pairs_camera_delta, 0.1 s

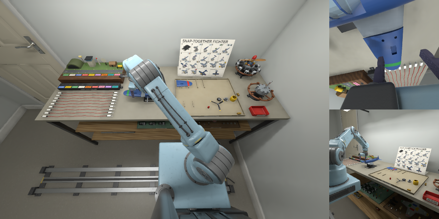R -222 -161 827, -11 55 83, -4 83 -55, 72. Base. Camera 722, 0 -53 -85

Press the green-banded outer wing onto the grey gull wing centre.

position x=+27 y=+24 z=-1 rotation rx=-0.6 ry=+0.4 rz=-0.1 | base forward=+0 left=+0 turn_left=+0.0
